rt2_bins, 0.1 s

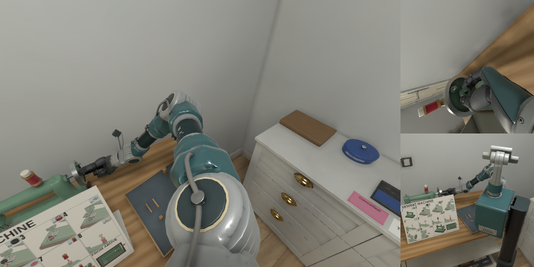R 609 -399 170, 71 70 4, 49 -46 -75, 19, tips 14 29 124, 24 62 125, 5 63 125, -10 43 56, -22 41 51. Base. Head -80 43. Camera 68 -89 754, 12 -72 -68, -99 -17 0

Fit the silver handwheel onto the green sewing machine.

0 129 130 128 127 129 127 245 128 128 128 128 128 128 128 128 128 128 128 128 128 128 128 128 128 128 128 128
